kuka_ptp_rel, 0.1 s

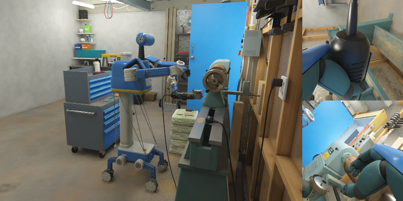R joints 37 88 -30 109 -17 40 108, 534 -193 1136, 26 65 -72, 27 67 70, 30, tips 15 24 125, 21 69 125, 4 70 125. L joints 77 58 -95 140 8 -50 27, 459 12 922, 73 0 -68, -1 100 0, 37, tips 23 -25 123, 20 -75 126, 8 -78 125. Torso joints 586. Base. Camera 837 -1998 1373, -31 92 -24, 95 32 1

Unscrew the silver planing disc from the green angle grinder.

R: GRIP(30.3)
L: PTP_REL {A1 -1.23, A2 0.50, A3 -0.20, A4 -0.48, A5 -2.26, A6 1.03, A7 -0.10}
L: GRIP(21.2)
